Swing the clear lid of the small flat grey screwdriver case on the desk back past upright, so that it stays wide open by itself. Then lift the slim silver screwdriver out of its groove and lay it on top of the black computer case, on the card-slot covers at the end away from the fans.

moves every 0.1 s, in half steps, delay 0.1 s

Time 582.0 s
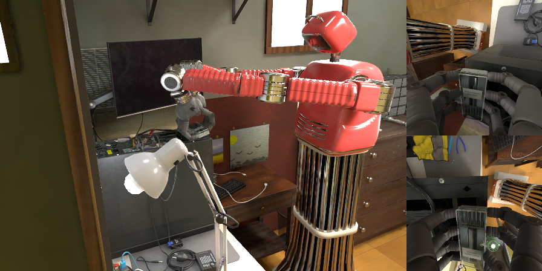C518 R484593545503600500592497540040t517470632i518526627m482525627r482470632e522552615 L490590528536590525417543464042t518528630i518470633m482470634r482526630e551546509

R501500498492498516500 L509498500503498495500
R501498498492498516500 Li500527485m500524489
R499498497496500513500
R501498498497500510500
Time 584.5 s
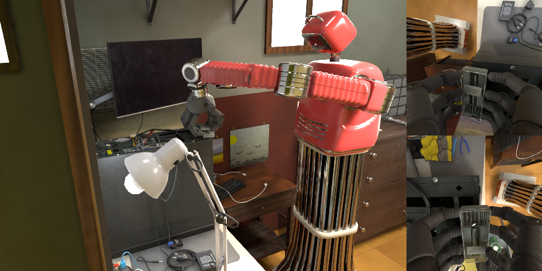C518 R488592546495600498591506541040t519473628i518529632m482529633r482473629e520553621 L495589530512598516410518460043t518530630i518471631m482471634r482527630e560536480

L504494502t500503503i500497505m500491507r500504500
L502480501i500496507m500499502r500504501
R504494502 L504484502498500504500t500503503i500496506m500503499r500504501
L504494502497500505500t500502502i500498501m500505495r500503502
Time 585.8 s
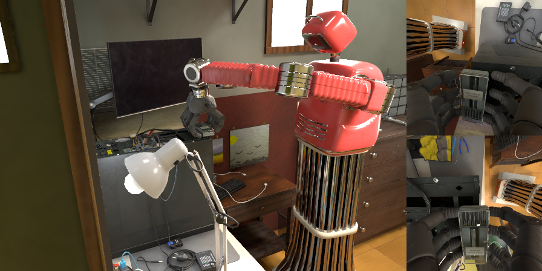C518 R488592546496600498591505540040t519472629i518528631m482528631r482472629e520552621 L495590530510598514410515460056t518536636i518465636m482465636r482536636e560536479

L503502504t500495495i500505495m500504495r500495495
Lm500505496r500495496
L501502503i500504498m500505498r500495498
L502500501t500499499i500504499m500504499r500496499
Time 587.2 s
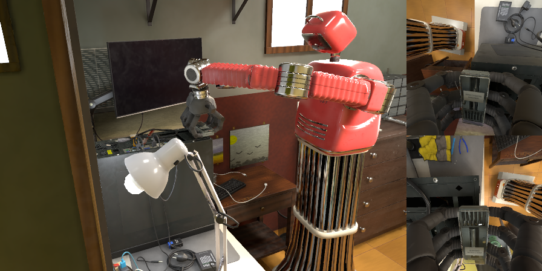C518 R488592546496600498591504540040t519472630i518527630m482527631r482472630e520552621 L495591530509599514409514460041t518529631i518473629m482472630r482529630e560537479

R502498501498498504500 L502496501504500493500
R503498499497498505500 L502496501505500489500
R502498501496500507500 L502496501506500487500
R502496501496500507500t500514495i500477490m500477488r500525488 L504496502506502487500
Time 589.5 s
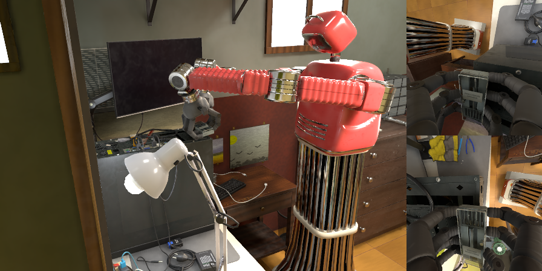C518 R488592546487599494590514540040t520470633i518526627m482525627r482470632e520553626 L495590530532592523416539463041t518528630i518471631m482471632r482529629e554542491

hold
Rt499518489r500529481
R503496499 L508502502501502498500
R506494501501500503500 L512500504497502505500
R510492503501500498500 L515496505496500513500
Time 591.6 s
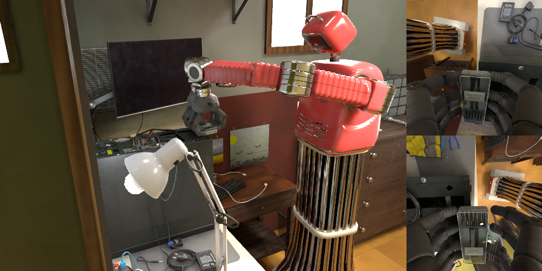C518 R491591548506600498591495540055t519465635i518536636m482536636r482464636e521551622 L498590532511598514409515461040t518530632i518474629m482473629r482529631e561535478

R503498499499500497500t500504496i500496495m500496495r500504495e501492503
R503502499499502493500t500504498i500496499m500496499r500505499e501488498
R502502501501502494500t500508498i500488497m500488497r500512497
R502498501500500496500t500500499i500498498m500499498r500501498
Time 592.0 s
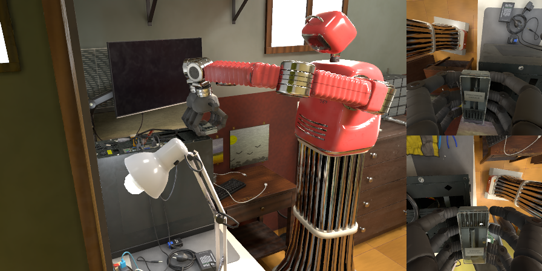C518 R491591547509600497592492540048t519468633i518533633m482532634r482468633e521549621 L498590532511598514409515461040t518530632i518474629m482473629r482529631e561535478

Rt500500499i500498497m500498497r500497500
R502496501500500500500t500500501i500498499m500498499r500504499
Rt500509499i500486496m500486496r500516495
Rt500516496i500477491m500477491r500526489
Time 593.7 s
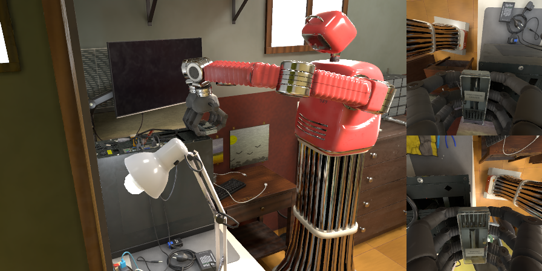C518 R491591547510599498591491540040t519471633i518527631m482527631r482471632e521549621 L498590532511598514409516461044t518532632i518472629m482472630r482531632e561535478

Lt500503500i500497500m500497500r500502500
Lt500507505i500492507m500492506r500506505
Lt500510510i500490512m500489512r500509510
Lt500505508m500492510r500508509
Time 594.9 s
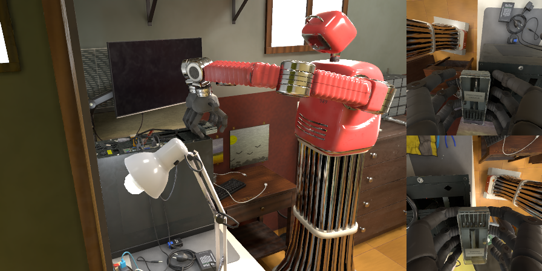C518 R491591547511599498591491540040t519471633i518527631m482527631r482471632e521549621 L498590532511598514409515461063t519538639i518459642m482460642r482540642e561535478

Lt500503503
hold
L502496501
L502494501499500502500t500502501
L500492500496500503500
L501486498494500504500
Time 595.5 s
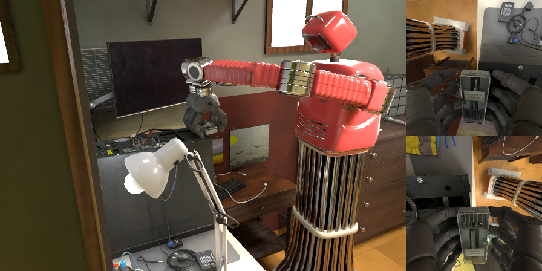C518 R491591547511599498591491540040t519471633i518527631m482527631r482471632e521549621 L498589532510599514409515460065t519540641i518459642m482460642r482540642e561535478

L500480500491502505500
L500476500490502506500t500499500
L501478498490502506500
hold
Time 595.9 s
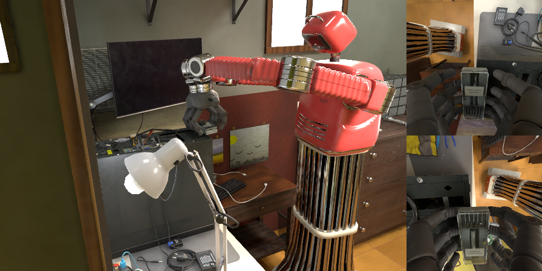C518 R491591548511599498591491540040t519471633i518527631m482527631r482471632e521549621 L498586531507599508409509461066t519541642i518459642m482460642r482540642e561532480

L503494499
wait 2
Lt500501500m500499500
Lt500506503i500495503m500494503r500506503
Lt500517506i500483506m500483506r500517506
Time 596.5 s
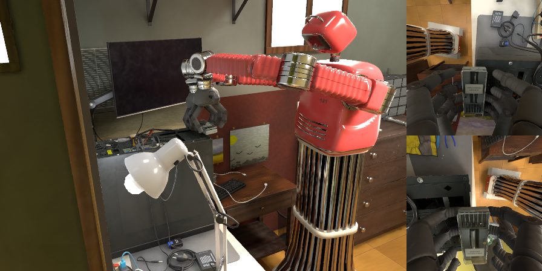C518 R491591547511599498591491540040t519471633i518527631m482527631r482471632e521549621 L498584531505600505408507461065t519540642i518459642m482460642r482541642e561530480

Lt500527505i500475505m500475505r500525505
Lt500524503i500477503m500478503r500522503
Lt500514500i500482499m500482499r500518499
Lt500508499i500490499
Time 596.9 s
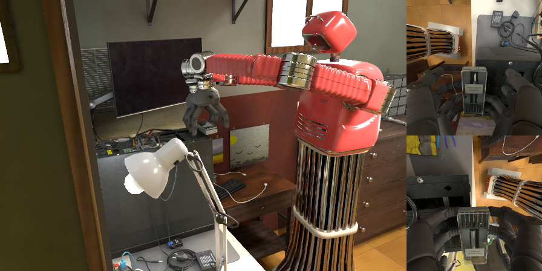C518 R491591547511599498591491540040t519471633i518527631m482527631r482471632e521549621 L498585531505600505408507461120t519569648i518433647m482433648r482567648e561530480

Rt500515494i500479491m500479491r500523491 Lt500505498
Lt500503499
Lt500494500i500503500m500502500r500498500
Lt500489500i500507500m500506500r500494500
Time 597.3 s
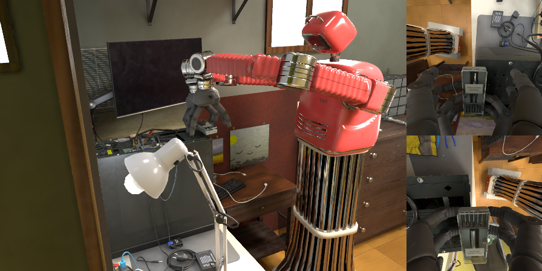C518 R491591547511599498591491540040t519471633i518527631m482527631r482471633e521549621 L498585531505600505408507461126t519574646i518426646m482426646r482574646e561530480

Lt500488500i500510500m500509500r500491500
Lt500491500i500510500m500510500r500490500
Lt500493500i500510500m500511500r500489500
Lt500495500i500511500m500511500r500489500
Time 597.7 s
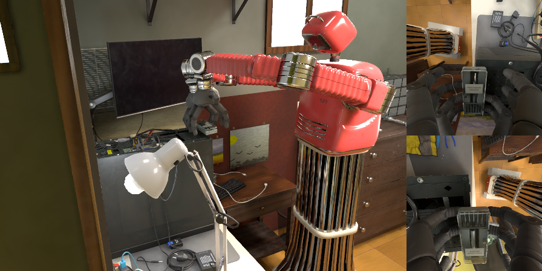C518 R491591547511599498591491540040t519471633i518527631m482527631r482471633e521549621 L498585531505600505408507461107t519560647i518437647m482437647r482563647e561530480

Lt500496500i500511500m500511500r500489500
Lt500495500i500512500m500511500r500489500
Lt500494500i500512500m500512500r500489500
Lt500493500i500512500m500512500r500488500
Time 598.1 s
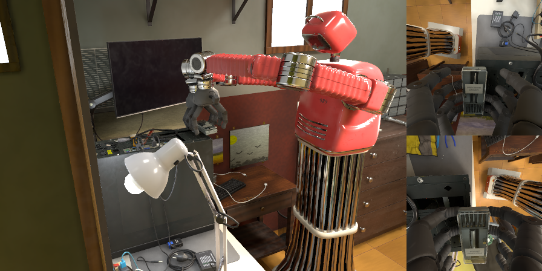C518 R491591547511599498591491540040t519471633i518527631m482527631r482471633e521549621 L498585531505600505408507461088t519554647i518451647m482450647r482550647e561530480

Lt500493500i500512500m500512500r500488500
Lt500492500i500505500m500505500r500495500
Lt500492500i500505500m500505500r500495500
Lt500491500i500503500m500503500r500496500
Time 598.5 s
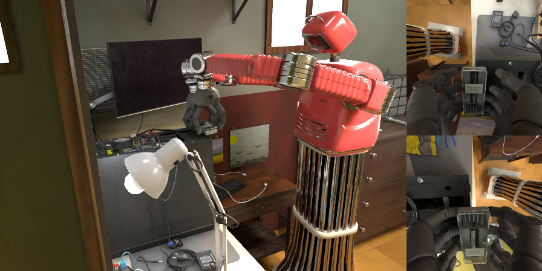C518 R491591547511599498591491540040t519471633i518527631m482527631r482471633e521549621 L498585531505600505408507461067t519545647i518462647m482461647r482539647e561530480

Lt500496500
Lt500495500m500502500
Lt500498499i500504499m500504499r500496499
Lt500493498i500510498m500510498r500490498
Lt500498500i500499500m500500499r500501500
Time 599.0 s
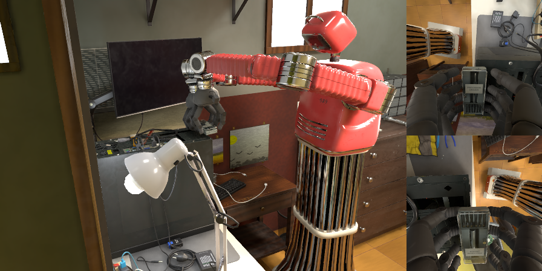C518 R491591547511599498591491540040t519471633i518527631m482527631r482471633e521549621 L498585531505600505408507461056t519537647i518465647m482465647r482535647e561530480

Li500497501m500497501r500503501
Lm500495501r500505501
hold
hold
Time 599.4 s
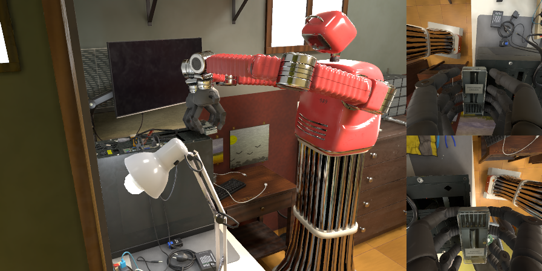C518 R491591547511599498591491540040t519471633i518527631m482527631r482471633e521549621 L498585531505600505408507461054t519535647i518465647m482465647r482535647e561530480

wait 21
L502500501502500496500t500498500i500502500m500502500r500498500
L502502501503500495500t500495500i500505500m500505500r500495500
L502500501502500496500t500495500
L504498502501500498500t500495500i500505500m500505500r500495500
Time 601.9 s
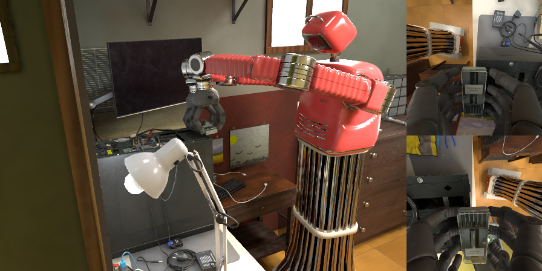C518 R491591547511599498591491540040t519471633i518527631m482527631r482471633e521549621 L498585531507600506408509461051t519533647i518466647m482466647r482534647e561531481

Lt500495500i500506500m500505500r500495500
Lt500499500m500505500r500495500
Lt500495499i500507499m500506499r500493499
Lt500484495i500522493m500521493r500478493
Lt500474490i500535485m500534486r500465485
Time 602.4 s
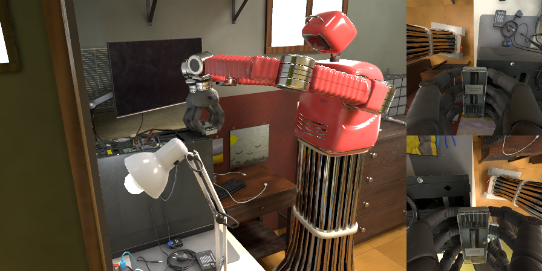C518 R491591547511599498591491540040t519471633i518527631m482527631r482471633e521549621 L498585531508599507409510461042t519529647i518471647m482472647r482529647e561531481

Lt500471489i500539482m500538483r500461482
Lt500472489
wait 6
R503498499497500505500 L502496501502500496500
R503496499496500509500 L500496500504500491500
R502496501496500509500 L500498500505500489500
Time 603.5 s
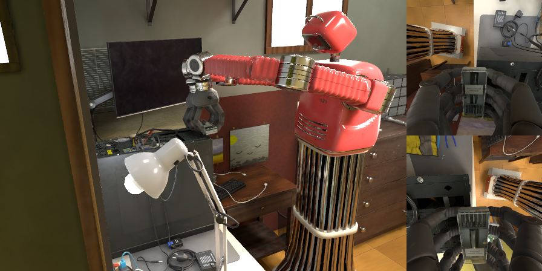C518 R491591547509600497591493540040t519471633i518527631m482527631r482471633e521549622 L498585531509599507409511461040t519527646i518472646m482472646r482528646e560532481

R502496501496500509500t499515492i501479492m501479492r501523489 L500498500505500489500
R503496499496500512500i501480493m501480493r501524489 L502496501505500489500
R502496501496502512500 L502496501505500489500
R502496501494500513500 L502498501506500487500t500474490m500539482r500464485
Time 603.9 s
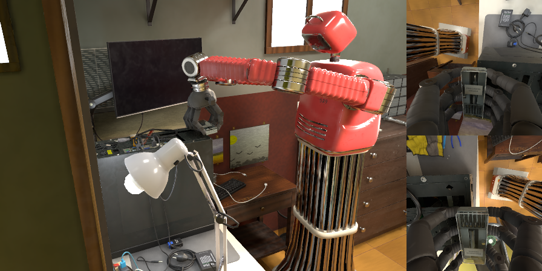C518 R491591547503600495592500540039t518471634i518526630m482526630r482471634e520549625 L497585531517598510410519461040t519527646i518471647m482472646r482527645e559534484

R500498500494500513500t501516492i501481495m501481494r501524488 L502498501506500487500
R501498498494500513500 L502496501504500487500
R501496498493500514500t501517491i501483497m501482496r501525487 L502496501505500485500
R502496501493500514500 L502498501508500484500
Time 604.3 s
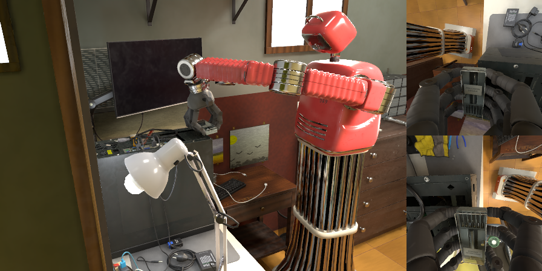C518 R491591547497600492591506540039t518470634i518525629m482526629r482470634e520550628 L497585531523596513412526462040t519526645i518471647m482471647r482527645e557535487

R500496500493502514500i501484498m501484498r501526486 L504498502507502486500t499476491i500541481
L504498500505500489500
Li500542480r500466487
Rt500514490i500483489m501480490r501523485 Li500542480r500469488
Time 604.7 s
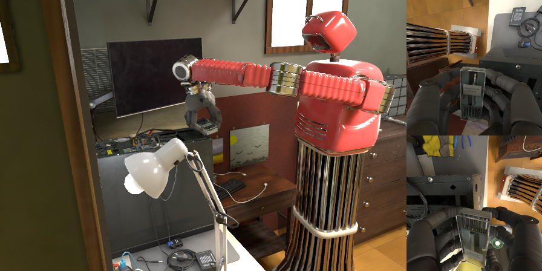C518 R490592547490599489591513539018t519481629i518515628m482519629r482480631e520550630 L497585531530594516413534464040t518526645i518470647m482469647r482524645e556537491

R509490500498498504500t500512493i500486491m501482491r501521488 L499502497499498497500
Ri500488493m501484492
R509490500t499508497i500493497m501488494r501518490 L496504498
R509490500m501488494r501518490
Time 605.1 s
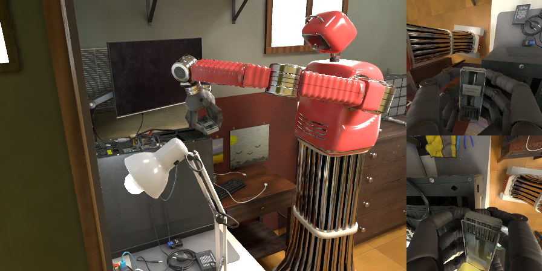C518 R490592547488599488591516539001t519488624i518505623m482510627r482486628e520550631 L498584531532593518413537466040t517526645i518471647m482468646r482524645e555538491

Ri500493496m501488493r501518490
Rt500505497i500494496m501491494r501514492
R509486500t500502499i500498498m500496498r500505497 L497500496
R509482500t500499500i500500499m500499500r500500499 L497496496
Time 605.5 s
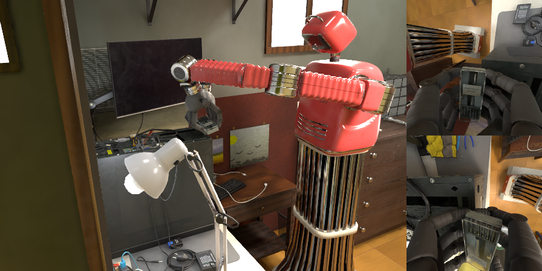C518 R490592547488598488591516539001t518489625i518506625m482510628r482487629e520550631 L498585531533593518414537466040t517526645i518471647m482469646r482524645e555538492

R509478500i500501500m500501500r500500499 L496490496
R509478500t500500501r500500499 L496490498
R509482500t500500501i500501499m500501499r500501499 L496494498
Rt500499500i500503499m500503499r500499499
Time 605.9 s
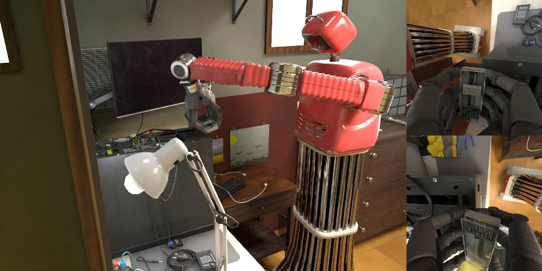C518 R490590547488598488591516539005t518486626i518507626m482512629r482483630e520549631 L498583531533593518414537466040t517526645i518471647m482469646r482524645e555537492

Rt501493501i500511501m500510499r500494499
Rt501486502i500521503m500517500r500489500
Rt501479506i500527503m500522500r500485499
Rt500487507i500516506m500513504r500490503 Lt501475491i499541480m499542481r499467487
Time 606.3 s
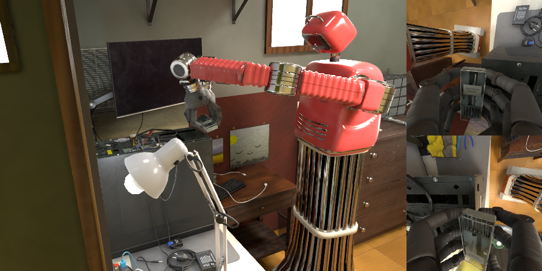C518 R490589547488599488591516539023t519478629i518517627m482521629r482476630e520549631 L497583531532593517414536465040t518526645i518471647m482470646r482525645e555537493

Rt500491508i500511508m500510507r500491506 L503498499
Rt499487511i500515514m500515514r500484514 Li499540480m499540481r499465485
Rt500472512i500529515m500528515r500471515
Rt500471509i500533510m500532510r500468510 Li499539481m499539482r499463484
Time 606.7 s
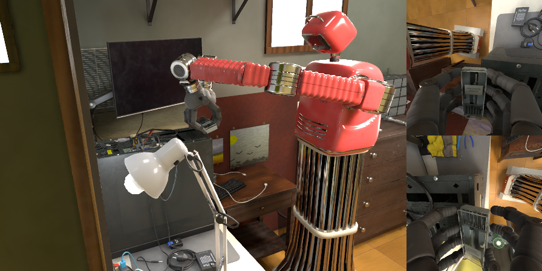C518 R490589547488599488591516539061t519461639i518538637m482539637r482461637e520549631 L497583531532593517414536463039t518527646i518472646m482472646r482527647e555537493

Rt500479503i500522504m500521504r500479504
Rt500487499i500514500m500513500r500487500
Rm500506499
hold
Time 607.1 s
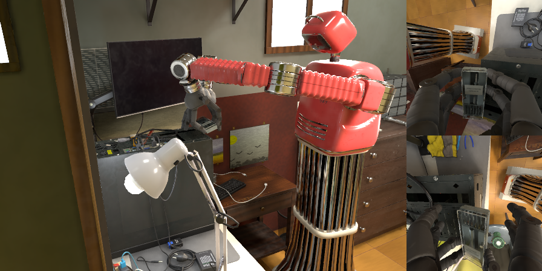C518 R490589547488599488591516539124t519431648i518571647m482570647r482429647e520549631 L497583531532593517414536463039t518528646i518472646m482472646r482527647e555537493

Rt500502500i500499500m500499500r500501500
R502496501501500498500t500509500i500495500m500495500r500505500 L502496501498500504500
R502494501502500496500t500513500i500492500m500492500r500508500 L504496502497500505500
R504494500504500493500t500511500i500490500m500490500r500509500 L504498500497500510500
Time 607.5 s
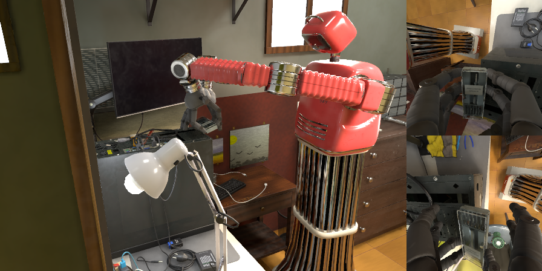C518 R490589547489599488591515539126t519430647i518572647m482572647r482428647e520549631 L497583531531594516414535463039t518528646i518472646m482472646r482527647e555537492

R504494502504500491500t500507500i500490500m500490500r500510500 L504500500496500513500
R502492501506500492500t500505500i500490500m500490500r500510500 L505500503494500517500
R502492501505500489500i500490499m500489499r500510499 L505500503493500519500
R502492501506500487500t500504499i500490499m500489499r500510499 L506500501493500519500
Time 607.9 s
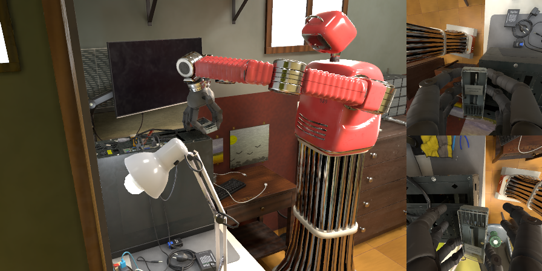C518 R491588547495599491591508540101t519442647i518560647m482559647r482440647e520548628 L497584531522597512411525462039t518528646i518472646m482472646r482527647e558534487

R502492501506500487500t500505500i500490500m500489500r500510500 L505500503494500517500
R502494501505500489500t500507500i500489500m500489500r500510500 L505500503495500515500
R504494502504500491500t500507500i500489500m500489500r500511500 L504498502494500513500
R504494500503500495500t500508500i500490500m500495500r500510500 L504498502496500509500
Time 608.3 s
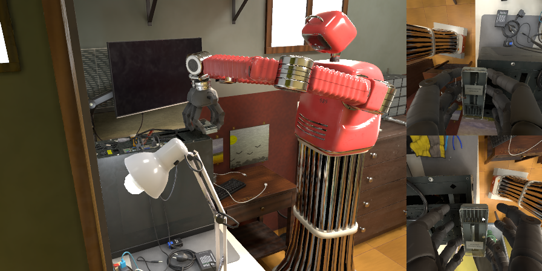C518 R491587548504600495592498540083t519448647i518548647m482546646r482452647e521547623 L498585531509599507409511461039t518528646i518472646m482472646r482527647e560532481

R502494501t500508500i500495500m500495500r500505500 L504498502497500505500
Rt500508500i500496500r500504500
Rt500498500i500496500m500496500r500504500
Rt500506500i500483498m500483498r500517498
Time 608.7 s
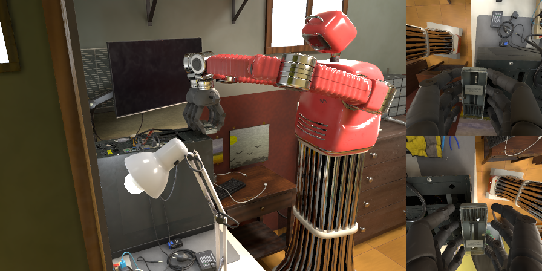C518 R491587548507600497592495540065t519458647i518539647m482539646r482461647e521547622 L498585531505600505408506461039t518528646i518472646m482472646r482527647e561531480

Rt500502500i500498500m500498500r500502500
Rt500505500i500501500m500500501r500499500
Rt500504500m500505501
hold
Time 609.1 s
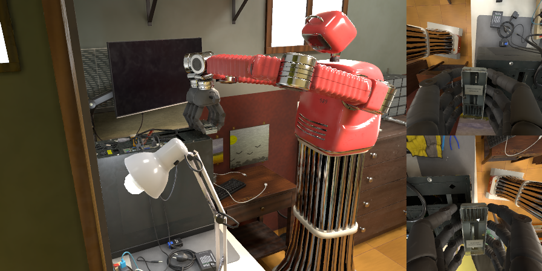C518 R491587548507600497592495540055t519461647i518533646m482533646r482467646e521547622 L498585531505600505408506461039t518528646i518472646m482472646r482527647e561531480

hold
hold
R502496501501502498500t500501500i500499500m500499500r500501500
R502494501502502496500t500505500i500496500m500495500r500504500
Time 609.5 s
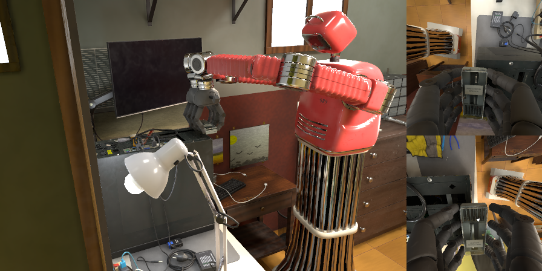C518 R491587548507600497592495540054t519465647i518535646m482535647r482465646e521547622 L498585531505600505408506461039t518528646i518472646m482472646r482527647e561531480

Ri500495500r500505500
Rt500505500i500495500m500495500r500505500
Rt500506500i500495500m500495500r500505500 Li499539482m499538482r499463483
Rt500501500i500495500m500495500r500505500
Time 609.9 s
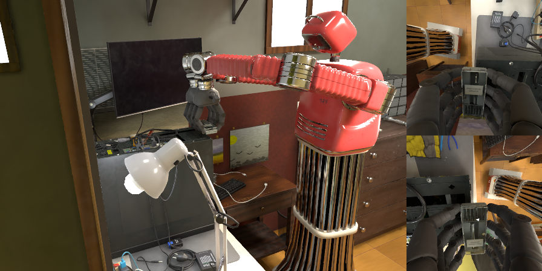C518 R491586548508600497592493539044t519470647i518530646m482530647r482470647e521546621 L498585531505600505408506461039t518528646i518472646m482472646r482527647e561531480

R504498500t500501500i500499500m500499500r500501500
Rt500511496i500485496m500484495r500515496
Rt500523492i500472490m500471489r500530489
Rt500530488i500462483m500461482r500540482
hold
Rr500538484
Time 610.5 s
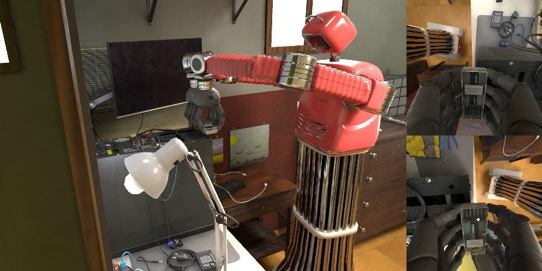C518 R491587548508600497592494539039t519472646i518528646m482528646r482472646e521546621 L498585531505600505408507461039t518528646i518473646m482472646r482527647e561531480

Rr500537484
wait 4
R504496502498500504500 L500496500504498497500
R504496502496500507500 L500496500504498493500
R504496502496500509500 L500498500504500491500i499538482m499538483r499463483
R504496502496500509500 L500498500505500489500
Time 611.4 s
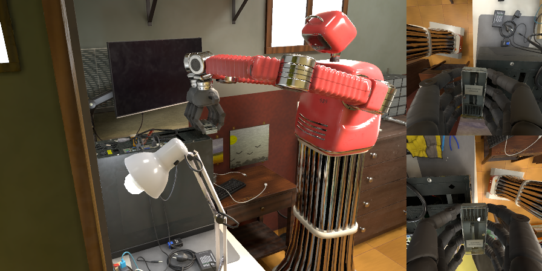C518 R491586548506600496592496539039t519472646i518528646m482527646r482472646e521547623 L498585531508600506408509461039t518528646i518472646m482472646r482527646e561531481

R504496500497500510500 L501496498506498487500i499539482m499539483r499463484
R503496499496500512500i500464485m500464484r500539482 L501496498506498487500i499539482m499539482r499464484
R502496501495500511500 L502498501506500487500
R503496504495500511500i500466486m500465486 L501498503505500485500i499540481m499540481r499464484
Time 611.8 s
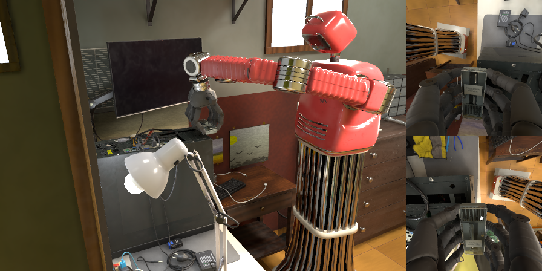C518 R491586548500600494592502539039t519471646i518526645m482526645r482471647e521547625 L497585531515598510409517461040t518527646i518472647m482471647r482527646e559533483

R502496501494500513500 L502498501506500483500i499540481m499540482r499465485
R503496499494500513500 L502498501507500486500t500475491i499540480m499540481r499465485
L504496500505500489500t500476492i499541480m499541481r499466486
Ri500468488m500467487 Li499541480m499541481r499466486
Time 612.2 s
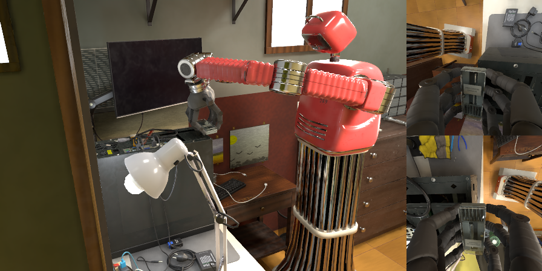C518 R491587548495600492592507539039t519471647i518526644m482525644r482470647e520547628 L497585531522597513411525462040t518526645i518470647m482470647r482526645e557535486

Li499541480m499541480r499466486
L504498502
hold
R502496501495500511500i500468489m500467488r500541480 L504498502505500489500i499541480m499541480r499466486
R502496501493500514500 L502498501507500486500i499541480m499541480r499466486
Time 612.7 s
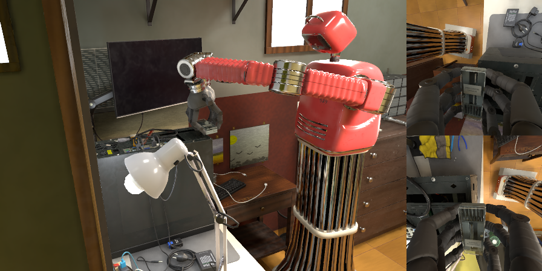C518 R491586548496600492592507539039t519470647i518525644m482525644r482470647e520547628 L497585531523597513411526462040t518526645i518470647m482470647r482526645e557535487

R502496501492502516500 L502498501507500486500i499541479m499541480r499466486
R503496499492502516500 L504498500507500486500i499542479m499541480r499467487
Li499542479m499542480r499467487
R503492499496500509500i500465486m500464485r500539481 Li499540480m499540481r499465486
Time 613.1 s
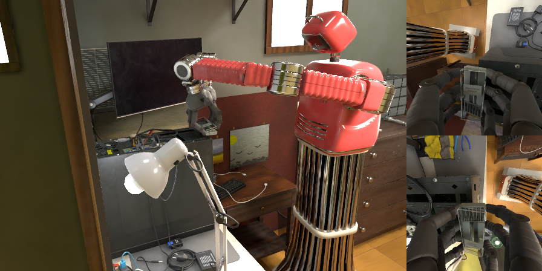C518 R491587548490599490591514539039t519472646i518527645m482527646r482472647e520547631 L497585531528595516413532463040t518527646i518472647m482471646r482527646e556537489

Ri500464485m500462484 L502502501t501474490i499539481m499539482r499464485
L502502501500498496500i499539482m499539482r499463485
Li499539481m499539482r499463484
L502504501i499539481m499539482r499463484
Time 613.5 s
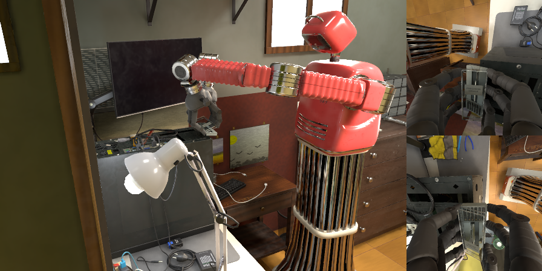C518 R491587548487598489591517539039t519472646i518528646m482528646r482472646e520547632 L497584531530594517413535464040t519528646i518472646m482472646r482528646e556537491

Li499539481m499539482r499463484
R499492497499500497500 L498504499i499539482m499539482r499463485
R494494495502500492500 L493504496i499539482m499539482r499463485
R488496492504500488500 L487506494498496495500i499539481m499539482r499463484
